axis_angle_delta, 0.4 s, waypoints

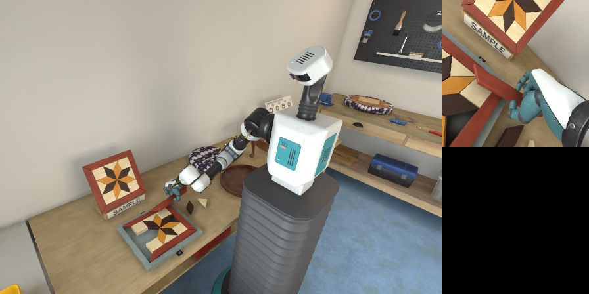R 266 -463 60, 0 0 -100, 14 -99 0, 14, tips 17 26 107, 18 66 108, 7 45 63, -10 43 56, -22 42 50. Base. Camera 781 324 884, -64 -60 -48, -71 70 7

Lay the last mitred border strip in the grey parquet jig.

position: 5.0 4.4 0.0; rotation: 0.00 -0.01 1.00 27.0; gripper: 0.0; thumb: 0.0 0.6 -0.3; index: 0.1 -0.6 -0.3; middle: 0.0 0.0 0.0; ring: 0.0 0.0 0.0; little: 0.0 0.0 0.0
base: 0.0 0.0 0.0
